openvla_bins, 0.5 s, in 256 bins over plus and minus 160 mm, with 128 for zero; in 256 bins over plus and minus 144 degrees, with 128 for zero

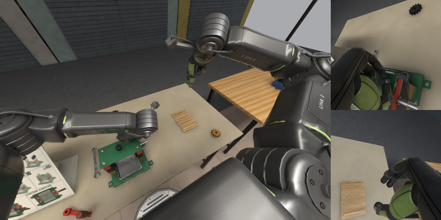R 110 -128 483, -1 68 74, 12 -73 67, 38, tips 15 21 124, 23 74 125, 6 73 125, -10 40 66, -21 39 59. L -148 132 514, 0 68 73, 94 25 -24, 2, tips 17 -34 106, 18 -58 108, 7 -45 63, -11 -43 56, -22 -42 51. Base. Head -28 47. Camera 1423, 0 -68 -73

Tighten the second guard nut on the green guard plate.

128 128 128 128 128 128 101 128 128 128 128 128 128 128 128 128 128 128 128 128 128 128 127 127 129 128 166 168 0 128 128 128 128 128 128 128 128 128 128 128 128 128 128 128 128 128 128 128 128
